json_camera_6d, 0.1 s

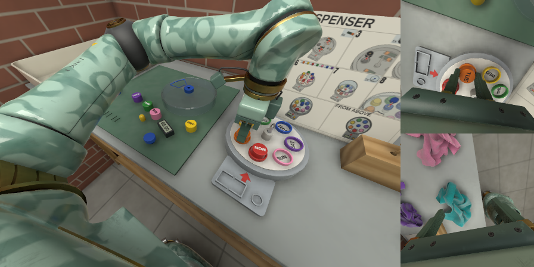R 543 221 -39, 0 64 77, -52 65 -55, 110. L 115 -4 351, 0 64 77, 47 -67 57, 34. Base. Head 32 50. Camera 330, 0 -64 -77
{"right": {"position": [0.543, 0.221, -0.039], "rotation": [0.852, 0.404, -0.334, -0.524, 0.654, -0.546], "gripper": 0.110}, "left": {"position": [0.115, -0.004, 0.351], "rotation": [-0.880, -0.365, 0.303, 0.475, -0.675, 0.565], "gripper": 0.034}, "base": [0.000, 0.000, 0.000], "head": [0.557, 0.874]}

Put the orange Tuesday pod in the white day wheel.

{"right": {"position": [0.543, 0.221, -0.039], "rotation": [0.852, 0.404, -0.334, -0.524, 0.654, -0.546], "gripper": 0.110}, "left": {"position": [0.115, -0.003, 0.352], "rotation": [-0.880, -0.365, 0.303, 0.474, -0.675, 0.565], "gripper": 0.031}, "base": [0.000, 0.000, 0.000], "head": [0.556, 0.874]}
